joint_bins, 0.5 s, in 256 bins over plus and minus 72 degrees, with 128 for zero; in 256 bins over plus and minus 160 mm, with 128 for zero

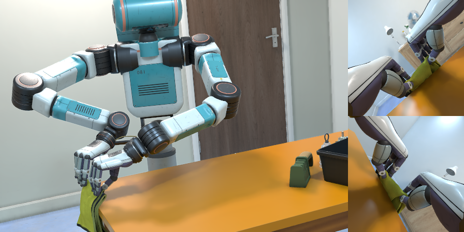R joints 87 42 -116 122 -162 106 -55, 509 -219 42, 29 -28 -92, 74 -54 40, 0, tips 20 45 121, 22 63 123, 4 52 125, -13 48 120, -28 50 106. L joints 70 11 -80 64 112 -34 -55, 590 -177 43, 7 -41 -91, -15 90 -42, 0, tips 19 -39 122, 22 -56 121, 5 -51 124, -12 -48 120, -28 -50 106. Torso joints 315. Camera 1951 49 507, -98 1 -20, 3 99 -10

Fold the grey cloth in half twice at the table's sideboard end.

139 98 111 122 148 139 151 0 128 128 128 128 128 128 128 128 128 128 128 128 128 128 128 119 148 135 147 132 129 118 0 128 128 128 128 128 128 128 128 128 128 128 128 128 128 128 128
